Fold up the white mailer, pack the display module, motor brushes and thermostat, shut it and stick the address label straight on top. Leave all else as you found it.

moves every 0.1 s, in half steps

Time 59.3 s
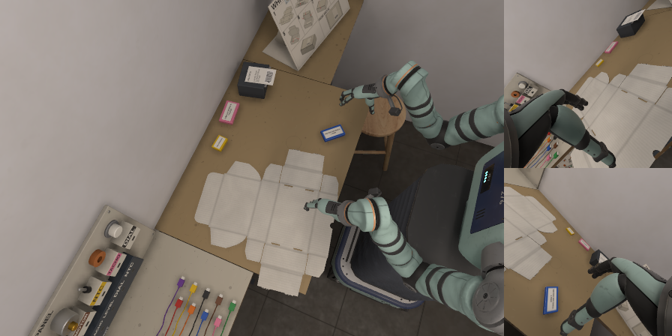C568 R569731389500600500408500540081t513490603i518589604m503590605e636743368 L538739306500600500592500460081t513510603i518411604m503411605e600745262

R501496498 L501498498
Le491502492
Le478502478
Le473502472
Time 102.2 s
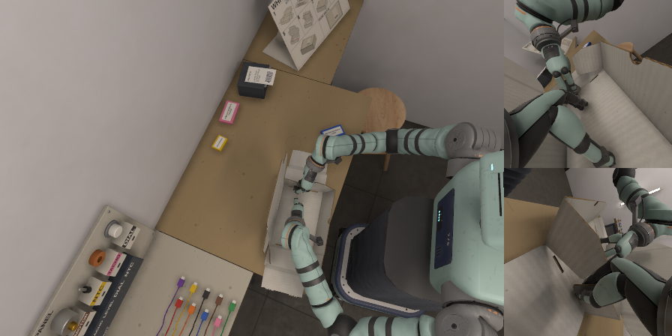C568 R524784341460591512472500404000t511534604i516545605m503545604e609771377 L521787314500600503492503400081t513510602i517412605m504410605e547758226

Lt500495501
hold
Rt506518493i500487495
R502504501t507526487i500482491m501491496
R502506501i500481490
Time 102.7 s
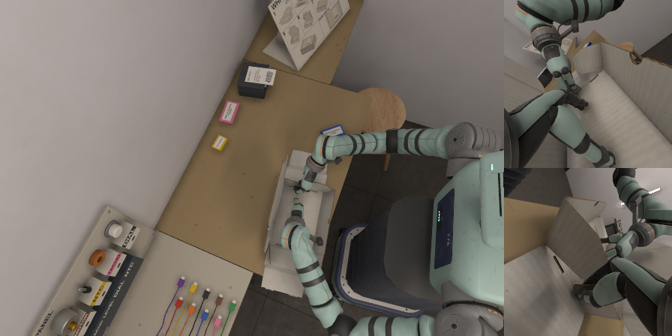C568 R524784341460591512472500404000t512534604i516544605m503544604e609771377 L521787314500600503492503400081t513510602i517412605m504410605e547758226

Rt507527486
R500506500
hold
Lm499501502
hold
R500506500
R500508500
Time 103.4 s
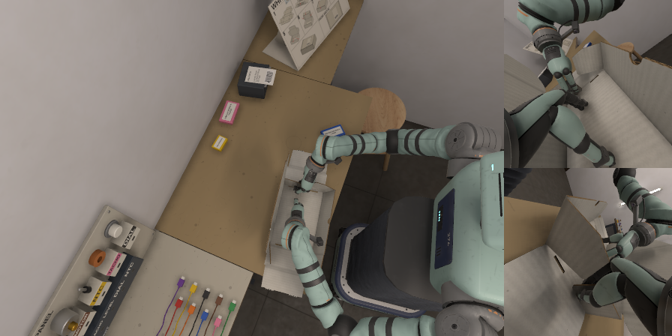C568 R524785341460591512472500404000t512534604i517543605m503544604e609772377 L521787314500600503492503400081t513510602i517412605m503410606e547758225

hold
R502508501
hold
hold
R500508500 Lm500501501
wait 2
L500510496
Rt508528485 L501470479
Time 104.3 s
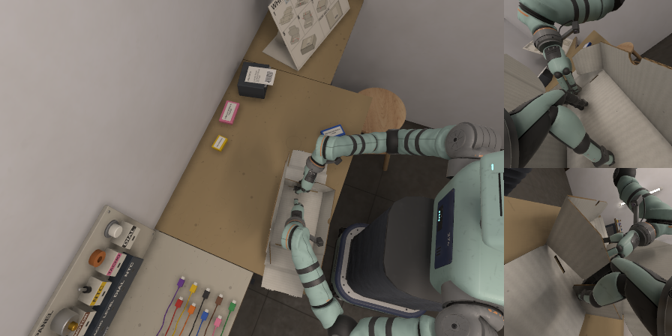C568 R524785341460591511472500404000t512534604i517543605m503544604e609772377 L521787313500600502492503400081t513507603i517412605m503409606e547758225

L504428455497500501500e481472463
L511416423495498504500t500502501m500500499e486468431
L524432395494496506500t500504501
L528446384494496506500t500504500
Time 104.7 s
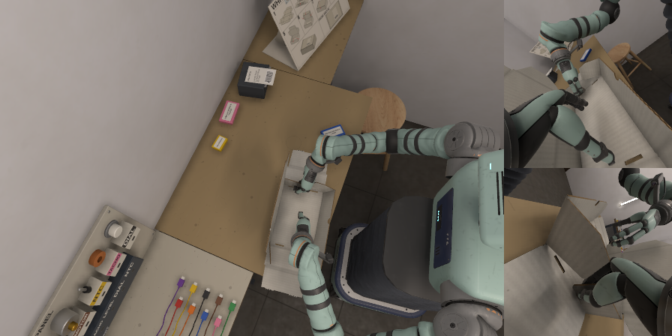C568 R524785341460591511472500404000t512534604i517544605m503544604e609772377 L525771295496600500494500400081t513509604i517412605m503411605e545752211

L528450384494498506500
L537462384494498506500t500501500e533468394
L549476385493500508500e553474392
L563494388494500510500e572476392
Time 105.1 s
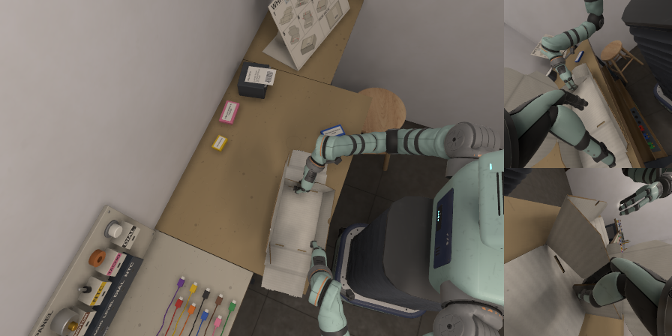C568 R524785341460591511472500404000t512534604i517543605m503544604e610772377 L533765270490599497496496400081t513510603i517412605m503410605e553746187

L569514397494500510500e591484399
L558548418492504516500e601512425
L540576445493506524500e607542457
L510582476492500533500e593566493
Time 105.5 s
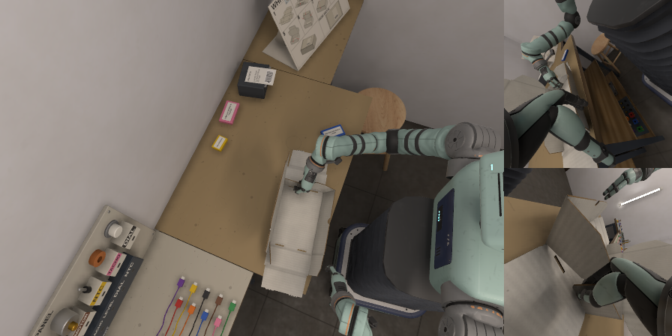C568 R524785341460591512472500404000t512534604i517543605m503544604e609772377 L543775255478597494494492400081t513510603i517412605m503410605e575748171

L487570499492494537500e572570520
L488540504494494525500e541546520
L496512502
hold
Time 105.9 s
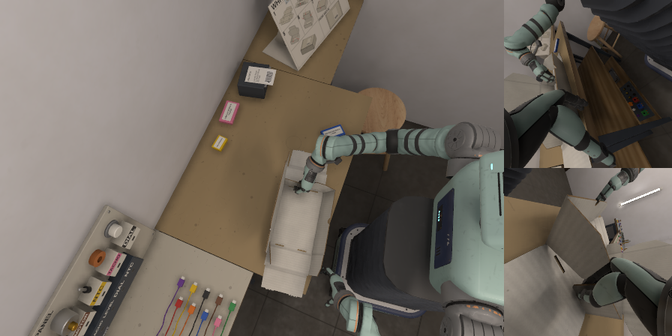C568 R524785341460591512472500404000t512534604i517543605m503544604e609772377 L541785255461592489499488401081t513510603i517412605m503410605e586758174

hold
hold
hold
L501498503
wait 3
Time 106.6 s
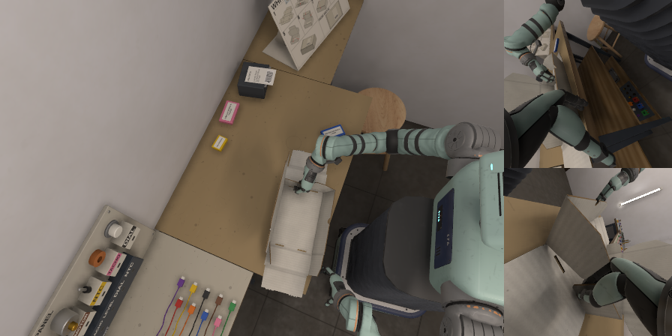C568 R524785341460591512472500404000t512534604i517543605m503544604e609772377 L541785255461592489499488401081t513510603i517412605m503410605e585758174

L485498505501498503500
Rt508528485m501493497 L466498510
L456498511499502497500
L452496511499506490500
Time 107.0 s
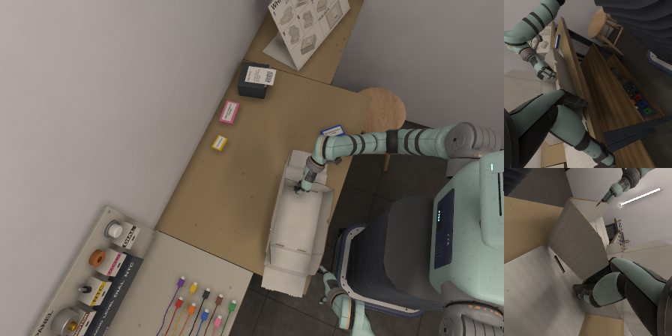C568 R524785341460591512472500404000t512534604i517544605m504544604e609772377 L534785257461592489499488401081t513510603i517412605m503410605e580758176

L446486519499508483500
L445476530499510478500e417478537
L454472545498512476500
L466474557497512477500
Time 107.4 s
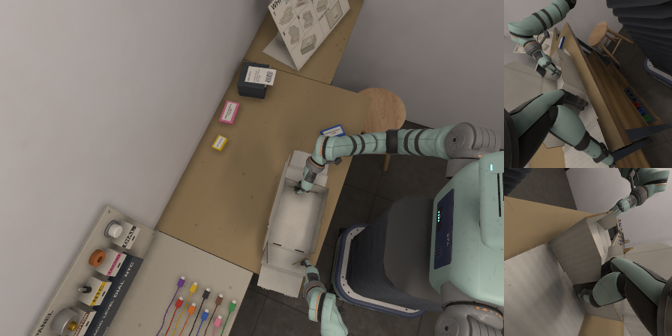C568 R523785341460591512472500404000t513534604i517544605m505544604e609772377 L523781263475596490490488401081t513510603i517412605m504411606e563753183

L479482562498516480500
L492488563497520482500
L504496559496526484500m500498500
L513502552497530486500
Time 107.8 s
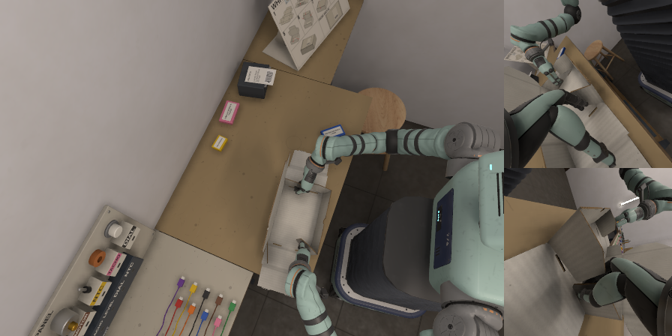C568 R523785341460591512472500404000t513534604i517544605m505544605e609772377 L521779276488599490473487405081t513510603i517413605m503410605e549750196

L519508542497528489500m500499500
L524510531496526491500i501497499m500501500
L527506521497520493500e492506528
Ri499481490m499492496 L528500512499514495500i501497499e499508518
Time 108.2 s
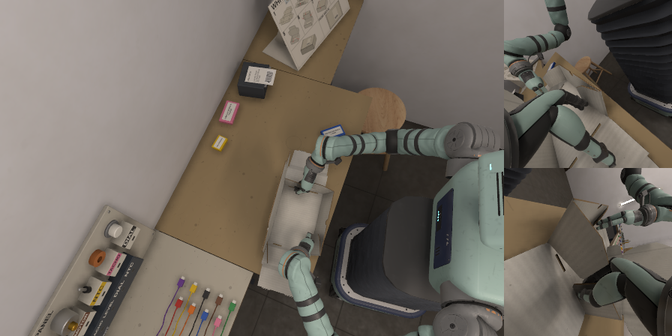C568 R523785341460591511472500404000t513535604i517544605m505544605e609772377 L525782283494599490454488412081t513510603i517412604m503410605e545750205

L517498506
L504498500i502497499
Rm501493497 L490494489501492503500
L479488480503482507500
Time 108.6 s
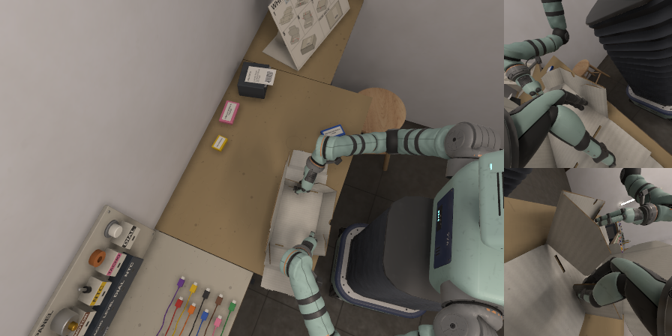C568 R524785341460591511472500404000t512534604i517544605m503544605e610772377 L527781283494599490453488412081t513510603i518409604m503410605e546750204

L476486478504478509500
L477486477504478509500
L483486466502478508500i500501500
L490482459501478510500
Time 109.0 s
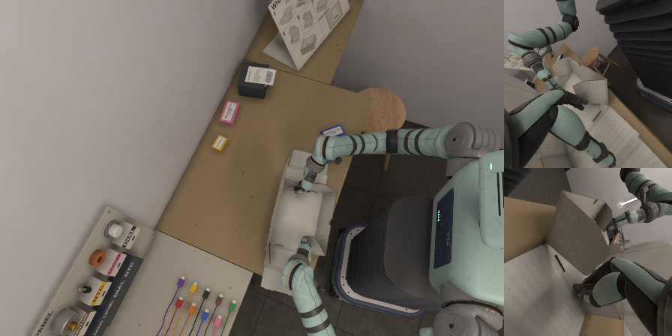C568 R524785341460591511472500404000t512534604i517544605m503544605e609772377 L522779278490599491468488406081t513510603i519409603m503410605e549749197

L495480455501478510500i499501501
L495482457502480508500
L497488475501488505500
hold
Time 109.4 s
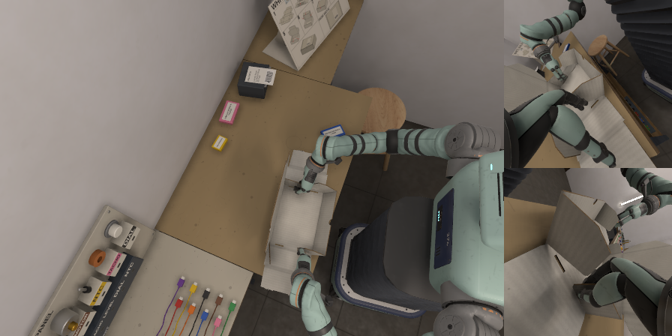C568 R524785341460591512472500404000t512534604i517544605m503544605e609772377 L520775269484598491484488402081t513510603i518412604m503411605e553747189

L500498500
hold
L496498495501500498500
L465502472505496491500e508504495
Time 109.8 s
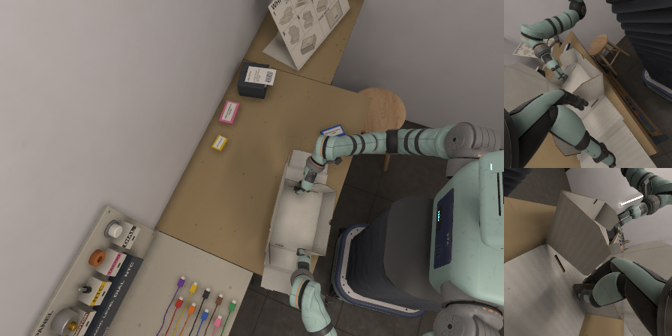C568 R524785341460591511472500404000t513534604i517544605m503544605e609772377 L520775269484598490484488402081t513510603i518412605m503411605e553747188

L432506450510490483500
L418508442512488479500
L417508448512490484500
L422508471509492489500
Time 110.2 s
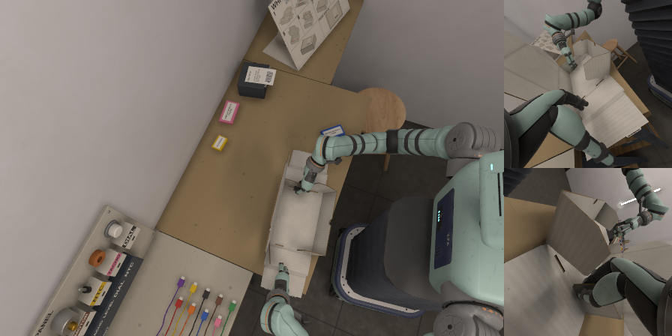C568 R524785341460591512472500404000t513534604i517544605m503544605e610772377 L504777257499600499490499400081t513510603i518412605m503411605e553746188

L426508495505494496500
L434506516504494500500
L447506529
L471508541501498503500
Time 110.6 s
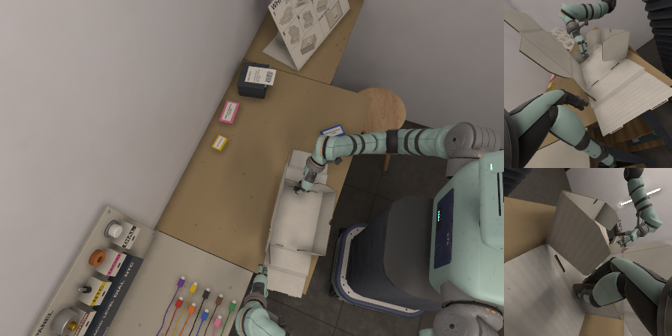C568 R524785341460591512472500404000t513534604i517544605m503544605e610772377 L489780259502600503494503400081t513510603i518412605m503411605e546745197

Rt508527486m500492496 L497508547501498503500
L533504531498494503500
L558498512497492505500
L569496506499490506500e539526463
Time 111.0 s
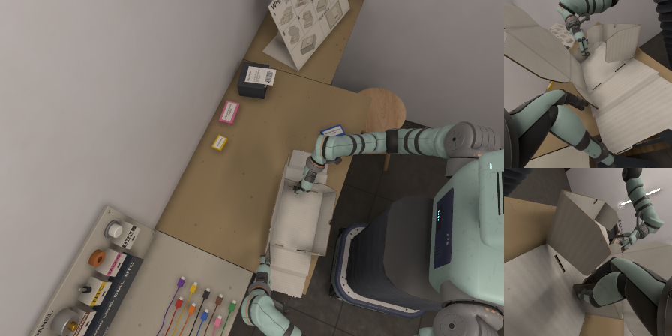C568 R524785341460591511472500404000t513534604i517544605m502544605e610772377 L494781265499600502498502400081t513510603i518412605m503411605e548748197

Rm502494497 L567496512499490506500
L562498525497488505500
L558498540498488503500
Rm501492496 L549498551501486505500i501497499
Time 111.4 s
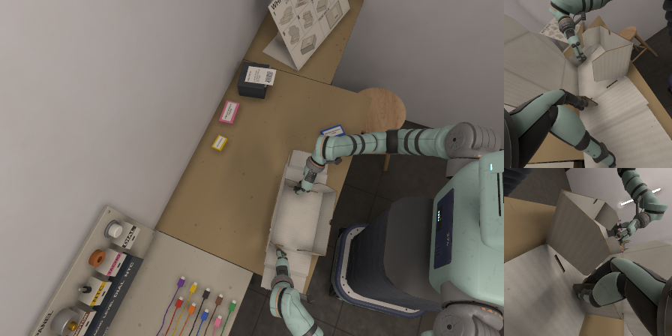C568 R524785341460591511472500404000t513534604i517544605m504544605e609772377 L508781270494600500507500400081t513510603i517413605m503411605e554752192

L537500559504480509500
L526502562504476512500
L513504559506474513500i500499500m501497499e512538542
L501502552506474513500m501497499e513538545
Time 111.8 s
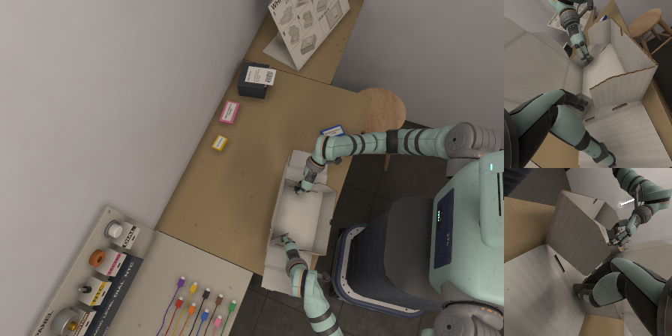C568 R524785341460591511472500404000t513534604i517544605m504544605e609772377 L513782283486599501525505403081t513510603i518410604m503412606e556759199

L494500545504476512500i500501500m501497499
L487500537503482511500
L486500527502486508500
L492500514m500498500
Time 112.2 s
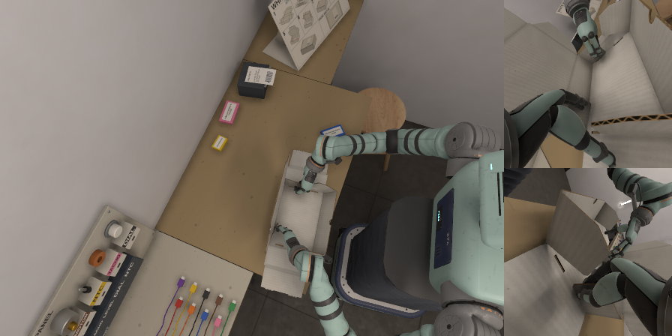C568 R524785341460591511472500404000t513534604i517544605m504544605e609772377 L510782291478598501538509408081t513510603i518411604m504410605e557764207

L497498501m499498500
R499500502 L505494484499510497500
R499494502 L512492468498518492500
R499494502 L517490461497520489500m499500500
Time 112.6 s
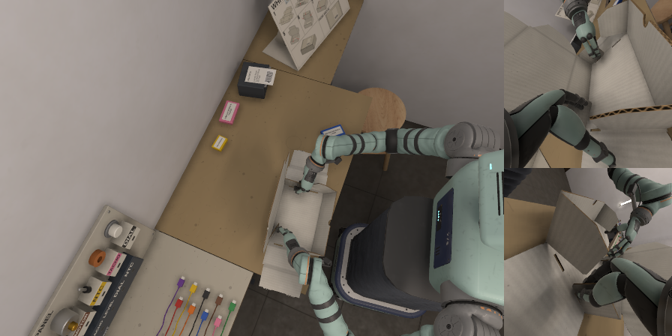C568 R523784341460591511472500404000t514535604i517544605m504544605e609771378 L511782288481598502533508406081t513510603i518411604m504409605e557762203

L515488460496522488500
R502500501 L503486453495522490500
Rt507526486m500491495 L490482447495522490500m500501500
L484480446496522488500e487464471
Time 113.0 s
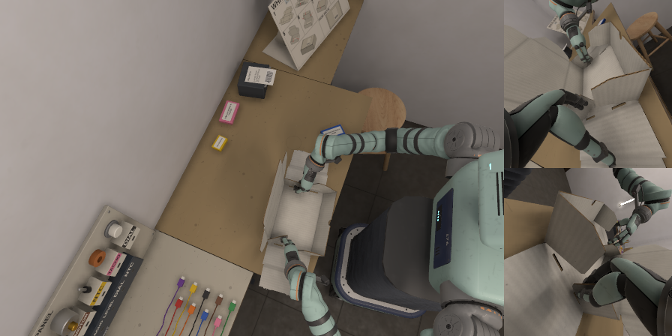C568 R523784342460591511472500404000t514535604i517544605m504544605e609771378 L512779278488599501518503402081t513510603i518411604m503409605e555755195

L484480449495520490500e487470478
L494486468497512493500
hold
hold
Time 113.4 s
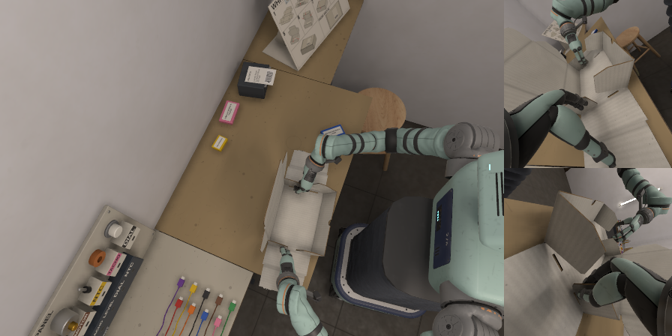C568 R523784341461591511472500404000t514534604i517544605m505544605e609771378 L510777271494600500508501400081t513510603i518411604m503410605e553750191

L502498501
hold
hold
L508462484504494493500t500498501i500507501m500503500
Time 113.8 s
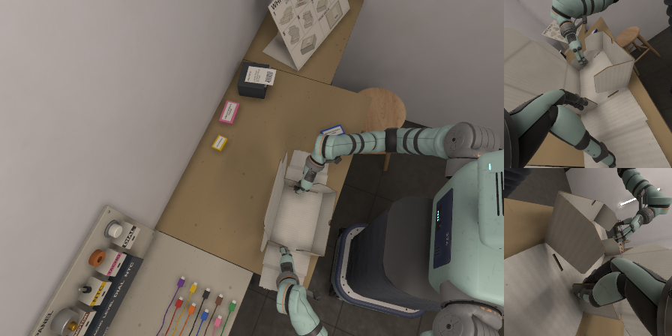C568 R523784342461591511472500404000t514534604i517544605m505544605e609771378 L509777271494600500508501400081t513510603i518411604m503410605e553750191

L513430471511488486500t500492501i500513501m500509500
L516440482522482476500t500488501i500514501m500512500
L516466500531476467500t500488501i500507500m500512500
L514480511533472464500i500504500m500505500
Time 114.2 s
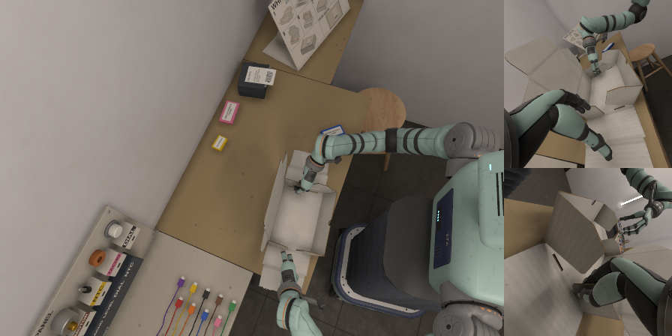C568 R523784341461591511472500404000t514535604i517544605m505544605e609771378 L513765268510598516523513403065t513501605i518425605m503421605e556746185

L514488515532472463500t500494499i500502500m500505500
L516490516533474464500t500499498m500501500e532536501
Rt506526487m500490495 L518490516532472466500t500502500i500504500m500504500e538540502
L520490514532472466500t500501500i500501500m500502500
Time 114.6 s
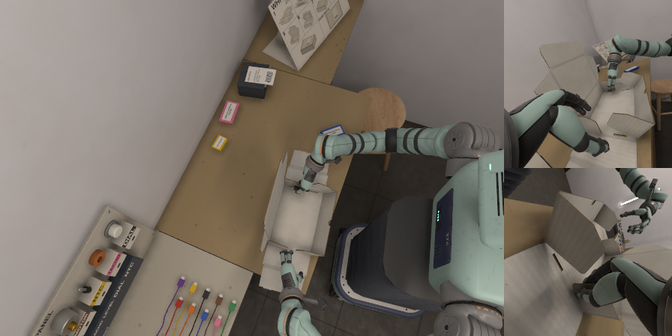C568 R523784341461591511472500404000t514534604i517544605m505544605e609771378 L517763272529586543548526416057t513496605i518427605m503425605e562753184

L518492516533472464500t500496500i500503500
Rm498489493 L518492516533474464500t500488499i500506500m500502500
L518494516532474466500t501482499i500510500m500505500
L515500518532472466500t500501500i500498500m500501500
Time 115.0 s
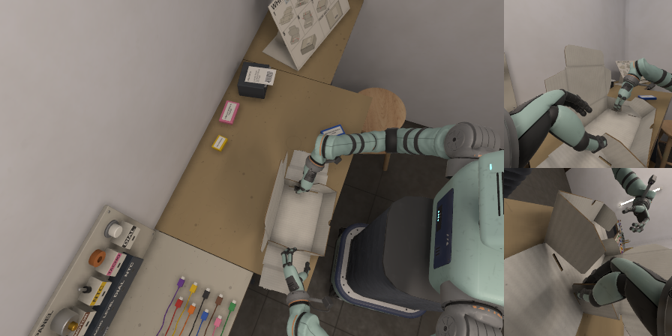C568 R523784341461591511472500404000t514534604i517544605m505544605e609771378 L520761277537562569571529436044t513487605i518433605m503428605e572761184

Rt506526486m499490495 L515504521533472464500t500508500i500494500m500499500
L515508521533472464500t499511500i500492500
Rm500492496 L513512522532472466500e561548534
R502508501m501493496 L512514523532474466500e563546543
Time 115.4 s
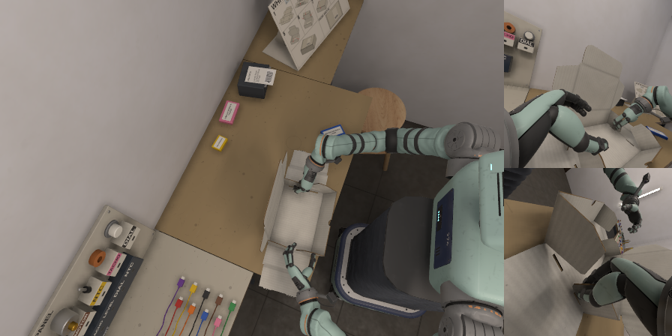C568 R523784341461591511472500404000t513534604i517544605m502544605e609771378 L523762282533532589589521460054t513494605i518427605m503427605e585771190

R502516501 L512516523530476466500e559540542
R502512501 L508520514518484478500e542526530
L503524507e520512517
L495522504e505506510
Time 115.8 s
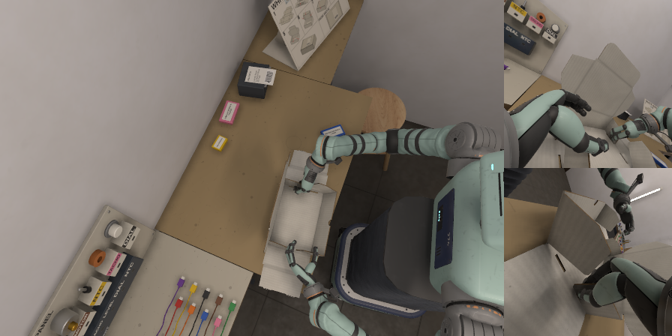C568 R524785341460591511472500404000t513535604i517544605m503544605e609771377 L524766285525514596596511473055t513495605i518427605m503427605e594777196

L491518504e497504510
L482510506
L477504507
L476504509
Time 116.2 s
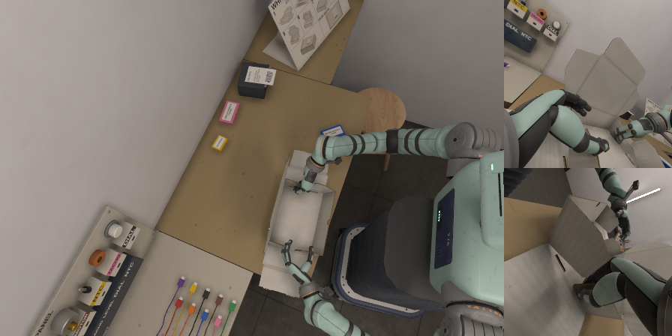C568 R524785341460591511472500404000t513535604i517544605m503544604e609771377 L520769286526514596596511473055t513495605i518427605m503427605e592778199

L477504507
L477506507
L479510508
L479512508
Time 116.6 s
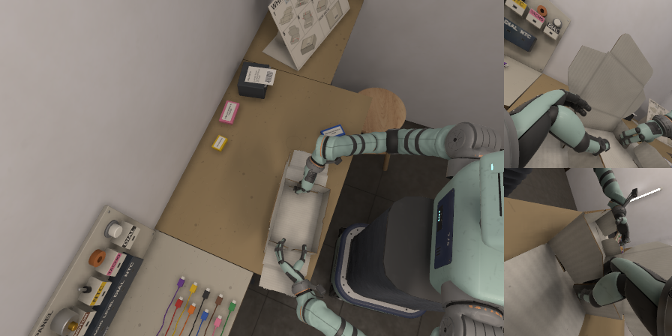C568 R524785341460591511472500404000t513535604i517544605m503544604e609771377 L515771288526514596596511473055t515495605i518427605m503427605e588778202

L480512506t497500500
L488506504
Lt496500500
Lt496500499
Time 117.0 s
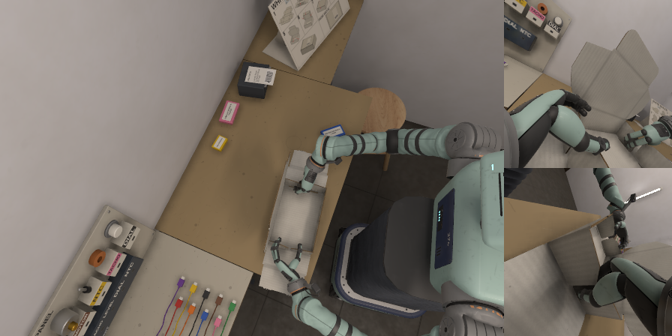C568 R524785341460591511472500404000t513535604i517544605m503544604e609771377 L512772288526514596596511473054t515494605i518427605m505428605e586778204

Lt495500499
Rt506525487i499481489 L500502500m498497500
L500506500t496502500
L502510501t496502500
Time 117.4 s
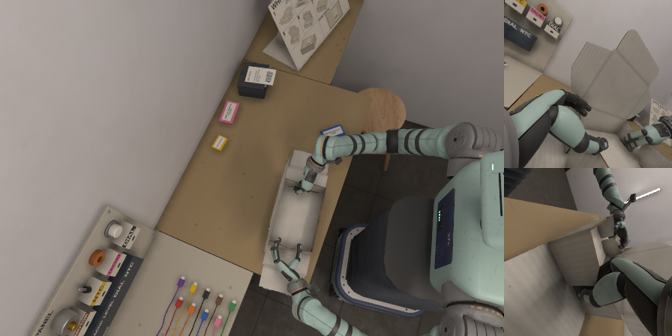C568 R524785341460591511472500404000t513534604i517544605m503544604e609771377 L512772288525514596596511473052t513492604i518427605m505428605e586778204

Lt495503500
Lm497496500
Lt494505499
Lt494506499
Rt505520491i499485493m501495498 Lm496497500
R502504501t502507498i500495498m500498499 L500510500t493507499
